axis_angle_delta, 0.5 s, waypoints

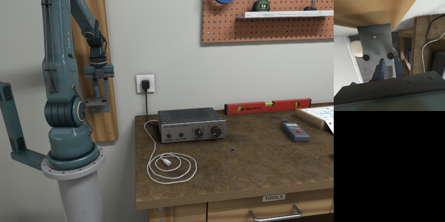R 301 156 1016, 5 5 -100, 70 -72 0, 24. Camera -396 -538 1271, 82 46 -34, 48 -88 -3

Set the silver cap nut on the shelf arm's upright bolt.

position: -2.6 -17.3 0.1; rotation: 0.05 -0.30 -0.95 26.5
